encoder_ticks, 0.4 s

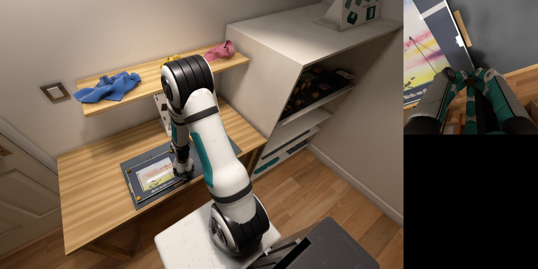R joints 2 39 129 1 12 164, 436 -13 46, 0 0 -100, -97 -23 0, 18, tips 0 -17 146, 15 -5 147, 10 13 146, -10 14 147, -17 -6 146. Torso joints 769. Base. Head -32 50. Camera 8 146 911, 54 -34 -77, -53 -85 0
2073,2493,3515,2056,2184,3915,18,0,-17,146,15,-5,147,10,13,146,-10,14,147,-17,-6,146,769,0,0,2048,1683,2618

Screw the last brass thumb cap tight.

2074,2494,3514,2059,2184,3529,23,0,-20,147,18,-7,147,12,16,147,-12,16,147,-20,-6,146,769,0,0,2048,1685,2618
